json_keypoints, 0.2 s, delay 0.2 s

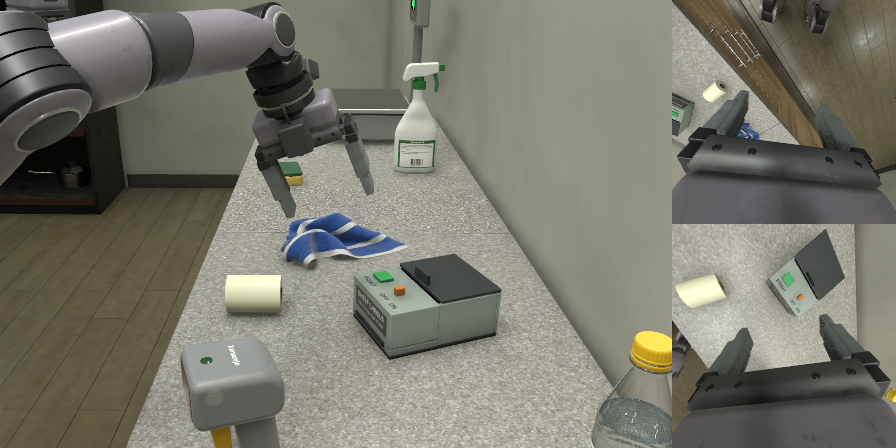R 503 -426 1092, 35 -15 -93, 59 -74 34, 94. L 341 -27 1205, 0 0 -100, 0 100 0, 94. Camera -29 -960 1361, 66 65 -38, 70 -71 1
{"right": {"points": [461.4, -407.7, 1203.4, 469.5, -383.9, 1073.0, 536.3, -467.8, 1111.7]}, "left": {"points": [340.5, -26.9, 1325.1, 340.5, 30.0, 1205.0, 340.6, -84.0, 1205.1]}}

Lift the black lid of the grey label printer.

{"right": {"points": [521.3, -429.5, 1168.6, 574.7, -397.6, 1051.2, 572.9, -509.0, 1075.5]}, "left": {"points": [340.5, -27.1, 1325.1, 340.5, 29.9, 1205.0, 340.6, -84.1, 1205.1]}}
